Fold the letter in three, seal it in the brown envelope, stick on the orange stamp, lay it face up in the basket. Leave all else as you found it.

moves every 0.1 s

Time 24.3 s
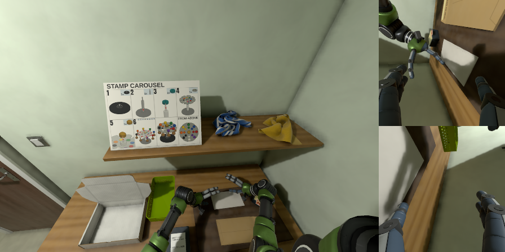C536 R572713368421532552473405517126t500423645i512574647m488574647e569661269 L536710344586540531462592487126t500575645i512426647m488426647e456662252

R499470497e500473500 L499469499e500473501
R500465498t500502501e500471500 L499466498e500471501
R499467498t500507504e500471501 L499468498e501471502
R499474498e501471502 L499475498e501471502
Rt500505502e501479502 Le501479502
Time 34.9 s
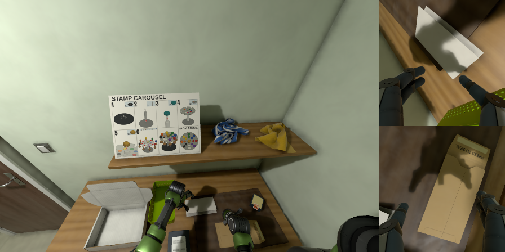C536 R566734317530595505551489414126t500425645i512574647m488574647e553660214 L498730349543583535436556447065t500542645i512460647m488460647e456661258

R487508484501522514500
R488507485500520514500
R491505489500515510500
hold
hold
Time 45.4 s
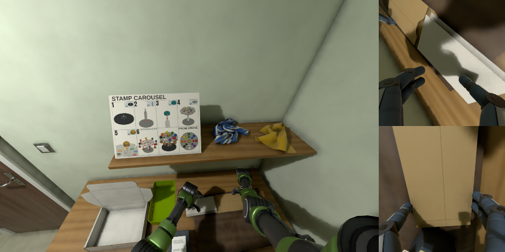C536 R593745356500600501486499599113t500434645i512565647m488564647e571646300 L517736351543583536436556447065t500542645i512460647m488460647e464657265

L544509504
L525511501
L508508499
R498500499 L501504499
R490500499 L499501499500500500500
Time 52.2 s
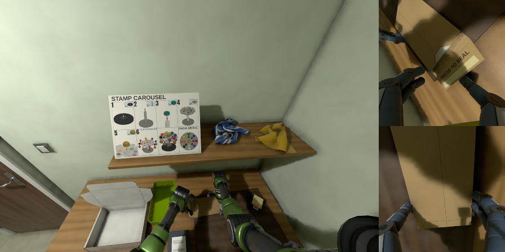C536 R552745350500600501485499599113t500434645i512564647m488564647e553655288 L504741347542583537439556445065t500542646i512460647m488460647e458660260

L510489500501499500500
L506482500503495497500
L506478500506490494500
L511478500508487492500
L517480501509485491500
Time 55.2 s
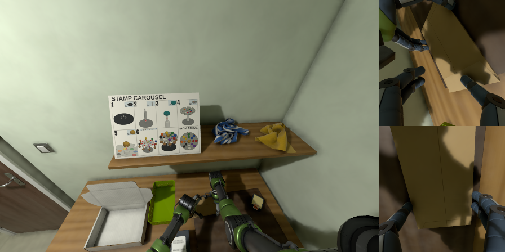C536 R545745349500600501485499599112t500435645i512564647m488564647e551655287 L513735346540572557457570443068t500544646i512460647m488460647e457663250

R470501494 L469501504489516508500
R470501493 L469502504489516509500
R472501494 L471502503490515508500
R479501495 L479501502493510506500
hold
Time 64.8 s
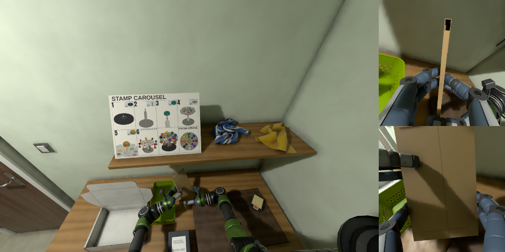C536 R498728357423544546558520579113t500435646i512565647m488565647e554662271 L485710358553523582576443467002t500510645i512491647m488491647e445665242

hold
hold
R501499499t500506501i500495501m500495501 Lt500482491
R502498498t500499500i500500501m500500501 Li500515493
R504497497t500499500i500502500m500502500
R506496495t500498500i500503500m500503500
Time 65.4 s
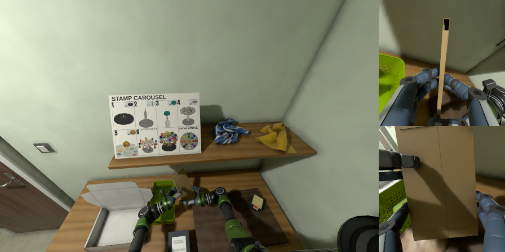C536 R498727357423544546559520579118t500432646i512567647m488567647e554662271 L485710358553523582576443467001t500510645i512491647m488491646e445665242

R512492491t500498501i500503500
R519488487i500502500m500502500
R526484483t500498500
R529483481i500501500m500501500
R522487485t500498499
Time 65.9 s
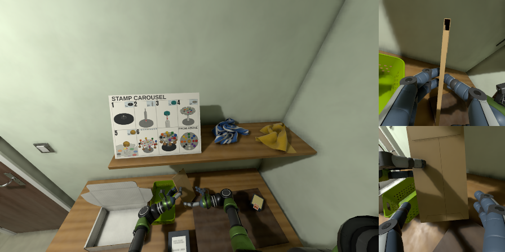C536 R507723352423544546559520579123t500430646i512570647m488570647e556664263 L484710358553523582576443467001t500510645i512491647m488491646e445665242

R513492491
Rm500501500
hold
hold
hold
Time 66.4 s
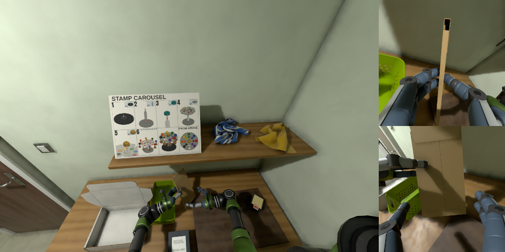C536 R509721350423544546558520579125t500428646i512571647m488571647e556664260 L485710358553523582576443467001t500510645i512491647m488491646e445665242

B499501496
B497503486
B494505470
L500499498 B492508454
B490510441
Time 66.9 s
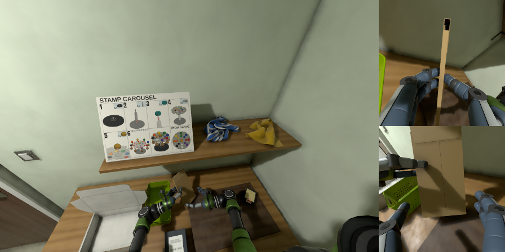C536 R509722350423544546558520579125t500428646i512571647m488571647e556664261 L484710357553523582576443467001t500510645i512491647m488491646e445665241

B488512432
B487513426
B487514424
B487514426
R499500500 B488512432
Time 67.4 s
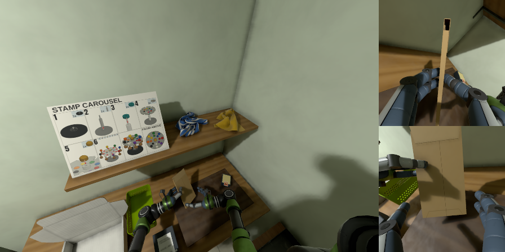C536 R509721350423544546558520579125t500428646i512571647m488571647e555664262 L484710358553523582576443467001t500510645i512491647m488491646e445665242

B490510442
B492508455
B494505470
B497502485
hold
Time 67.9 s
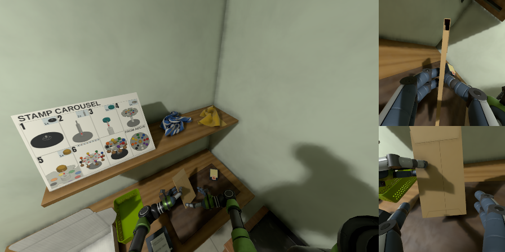C536 R509722351423544546558520579125t500428646i512571647m488571647e556664261 L485710358553523582576443467001t500510645i512491647m488491646e445665243

hold
hold
hold
hold
hold
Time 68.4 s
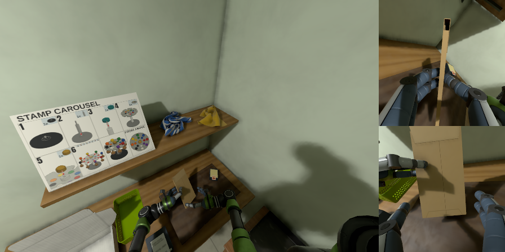C536 R509722350423544546558520579125t500428646i512571647m488571647e556664260 L485710358553523582576443467001t500510645i512491647m488491646e445665242

R500498499 L500498499
Re500507498 Le500507497
Re500513495 Le500513494
Re499520492 Le500520490
Re499523491 Le500523489
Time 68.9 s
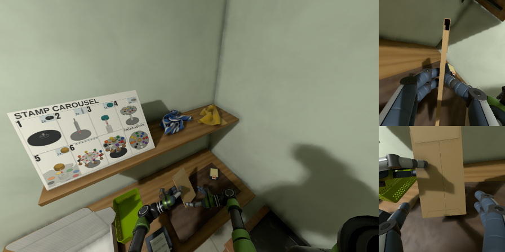C536 R509718350423544546558520579125t500428646i512571647m488571647e556664259 L485706358553523582576443468001t500510645i512491647m488491646e445664241

Re499525492 Le500525489
Re499525493 Le500525490
Re499523494 L500499499e500523492
R500500499e500519495 Le500519494
Re500513497 L500500499
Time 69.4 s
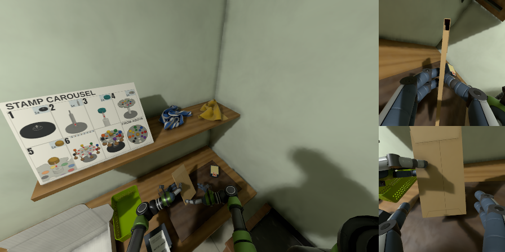C536 R509709351423544546558520579125t500428646i512571647m488571647e556664256 L485697358553523582576443467001t500510645i512491647m488491646e445665237

hold
hold
hold
R501500500501500499500t500501500 L501498501501500501500
R506502504504501493500t500509500i500492500m500492500 L510488515505502505500
R512505509508503486500t500512500i500489500m500489500 L519478528510504512500
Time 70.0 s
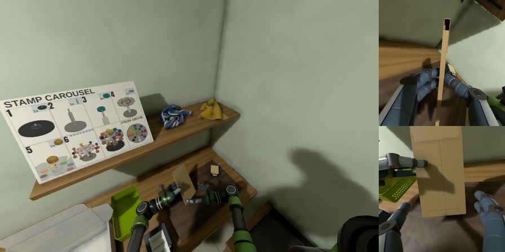C536 R509708351424545547559518579121t500431646i512569647m488569647e556665255 L485696359553523582576445467001t500510645i512491647m488491646e445665237

R517507512511504481500t500511499i500490499m500490499 L519478527519507525500
R520508514512504478500t500511499i500491499m500490499 L513486517526510538500
R520507514512504478500t500512500i500490500m500489500 L505494506532512547500
R521506514513504477500t500513500i500489500m500488500 L501498500534513552500
R520506513513504477500t500513500i500488500m500488500 L499499499535514553500
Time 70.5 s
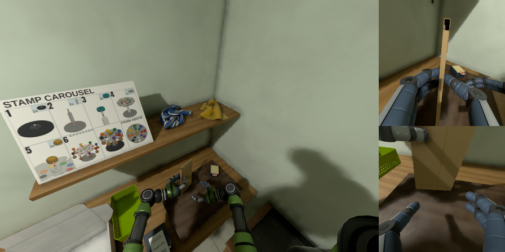C536 R517711357440555558564489576084t500450645i512552647m488551647e555665252 L490690366553520583584500446001t500510645i512491647m488491646e446664244

R521506514513504477500t500512500i500489500m500488500 L499499499534514554500
R521506514512504477500t500512500i500489500m500488500 L499500499534514554500
R521505514512504477500t500512500i500488500m500488500 L500500499534513554500
R521504514513505477500t500512500i500488500m500488500 L499500499534513554500
R521504514513505477500t500512500i500488500m500488500 L500499499534513554500
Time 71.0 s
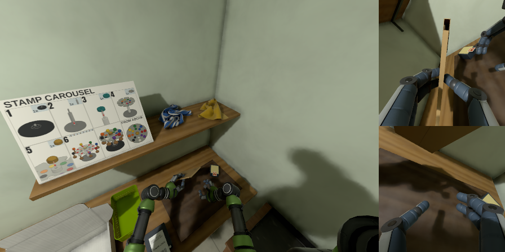C536 R526714363462560571559456568048t500469645i512535647m488533647e555665249 L490691366553520582543577453001t500510645i512491647m488491646e446665242

R521503514513505477500t500512500i500488500m500488500 L499499499535513554500
R521503514513504478500t500511500i500487500m500488500 L502498502533512551500
R521503514513504478500t500505500i500488500m500490500 L514498515525508539500
R521502514513504477500t500503500i500494500m500495500 L529499531516501524500
R521502514512505477500i500498499 L539507543506494508500
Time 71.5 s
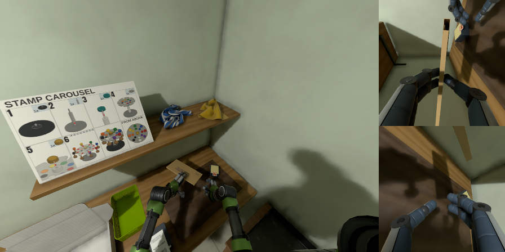C536 R534715369482555582547431556020t500481645i512519647m488519647e555666247 L492690368553521583485598485001t500510645i512491647m488491646e448665242

R520502514513505477500t500507498i500497498m500496498 L541517544499489497500
R520502514513504478500t500502499i500497499m500498499 L531521534495487492500
R520501512513504477500t500504498i500495499m500495499 L520520522494489491500
R520500512512504477500t500506498i500493499m500494499 L509513510496492494500
R518499511512504478500t500505498i500495499
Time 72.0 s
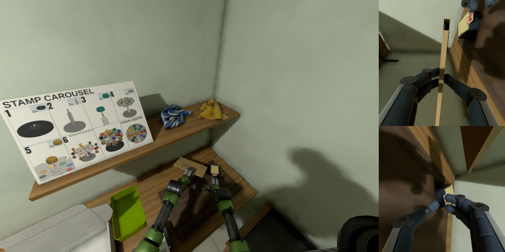C536 R544716375504540591522410538008t500487643i512513645m488513645e555665246 L505697383541520589490598482001t500510645i512491647m488491646e454662255

R515499510511504481500t500496502i500503501m500503501
R512499508509503485500
R507499505506502490500
R504499502 Lt500483492i500516492
hold
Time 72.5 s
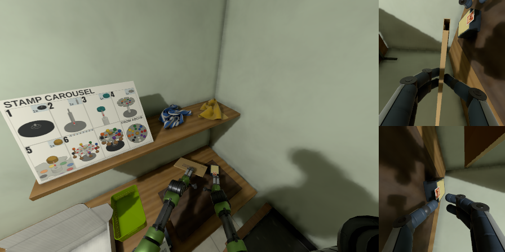C536 R549716379515528595505404527014t500484645i512515646m488516646e555665247 L505698383540521589491598481001t500510645i512491647m488491646e455661256

Rt500499500
hold
hold
R502512510
R504523521
R505525529
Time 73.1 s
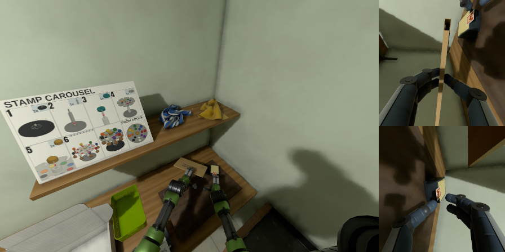C536 R549719382515527595504404527016t500483645i512515646m488516646e554665251 L505698384540521589491598481001t500510645i512491646m488491646e455661256

R505517529
R503507520
hold
hold
R500499499
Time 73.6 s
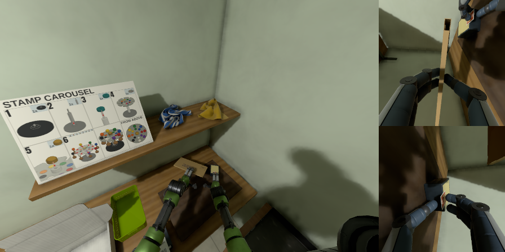C536 R551723389515527595504404527016t500483645i512515646m488516646e553664259 L505698383540521589491598481001t500510645i512491646m488491646e455661255

hold
hold
R500500501
hold
R500499501
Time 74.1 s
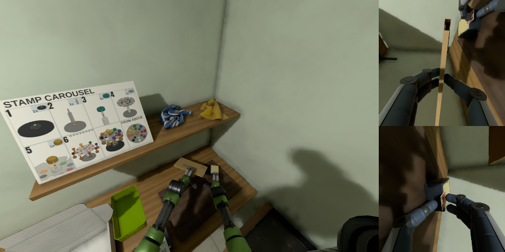C536 R551723390515527595504404527016t500483645i512515646m488516646e553664260 L505698383540521589491598481001t500510645i512491646m488491646e455661256

hold
hold
hold
Rt500506500i500495500m500495500
hold
Rt500506500i500495500m500495500
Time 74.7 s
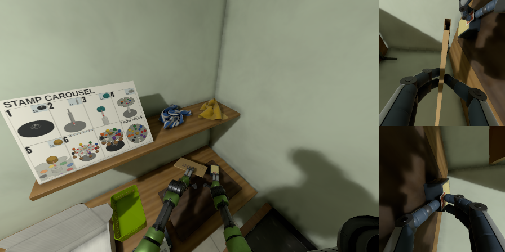C536 R551723390515527595504404527007t500488645i512512646m488512646e553664260 L505698383540521589491598481001t500510645i512491646m488491646e455661256

Rt500506499i500494499m500494499
Ri500495499m500494499
Rm500496499
Rt500503500
Rt500504500i500497500m500497500
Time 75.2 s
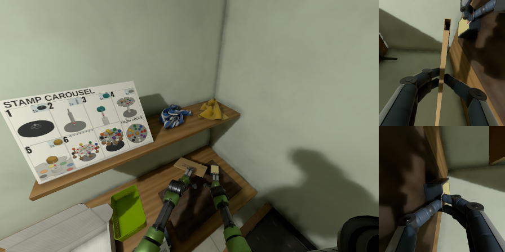C536 R551723390515527595504404527000t500492645i512508646m488508646e553664260 L505698383540521589491598481001t500510645i512491646m488491646e455661256

Ri500495499m500495499
Rt500505498i500494498m500494498
Ri500493498m500493497
Rt500505497i500493497
Rt500504497m500493497
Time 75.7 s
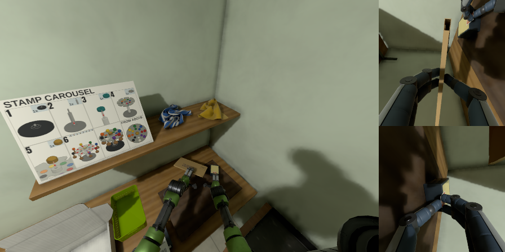C536 R551723390515527595504404527000t500492645i512506646m488506646e553664260 L505698383540521589491598481001t500510645i512491646m488491646e455661256

hold
R499498499
R499497499
R499494498
R500490497
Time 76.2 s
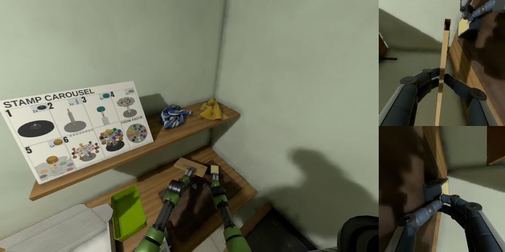C536 R551723390515527595504404527000t500491645i512505646m488505646e553664260 L505698383540521589491598481001t500510645i512491646m488491646e455661256

R499482496
R499470494
R499468494
R499476495
hold
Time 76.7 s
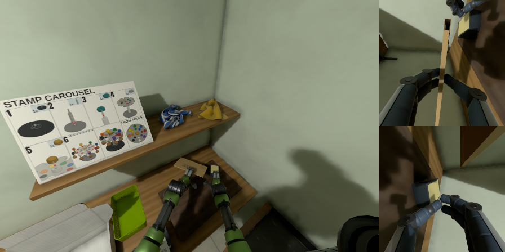C536 R550713388515528595504404527000t500491645i512505645m488505645e554665256 L505698383540521589491598481001t500510645i512491646m488491646e455661256

hold
hold
hold
R506480486497501502500 L516493507503499498500
R513461474494501504500 L532490514506499497500
R519444465490502506500 L546496519507499497500
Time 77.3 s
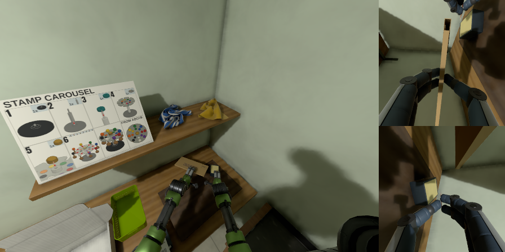C536 R552709385515530594506405530000t500491645i512505645m488505645e554665252 L509697385540518590493598483001t500510645i512491646m488491646e457661257

R520440467487503507500 L550508517504499498500
R513448483484506508500 L547525512500499499500
R504462503481510508500 L540536508497499501500
R490483528480513506500 L530538503495499502500
R479500544480515503500 L520533501495500502500
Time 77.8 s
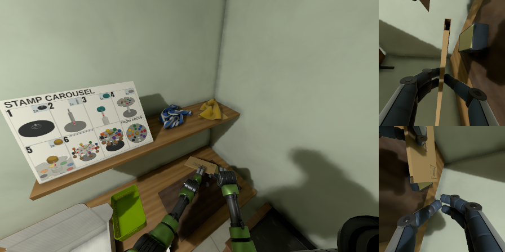C536 R556691381519551584519414548000t500491645i512505645m488505645e554665258 L526705391538517591494599485001t500510645i512491646m488491646e466654270

R473509546483514500500 L511521499496500502500
R474511537487512498500 L504512498
R481516521 L501514498
R490523509496504499500 L500522497
R496529501 L500526497
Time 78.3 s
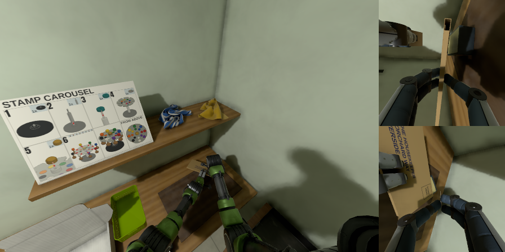C536 R548697393531564570526423559000t500491645i512505645m488505645e549658279 L529714390538520590492598481001t500510645i512491646m488491646e471651274

R499531499 L500524498
R499528500 L499520499
R499523500 L499515499
R499514499 L499509499
hold
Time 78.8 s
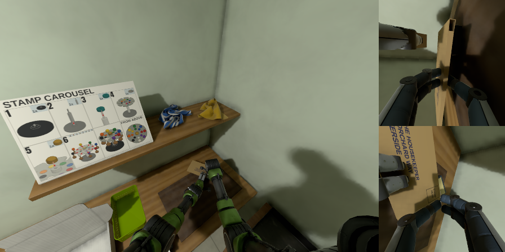C536 R548708394531565570526424559000t500491645i512505645m488505645e549658280 L529722391538520590492598482002t500511646i512492646m488492646e474645280

L499501498
hold
Li500514494
hold
R499504499
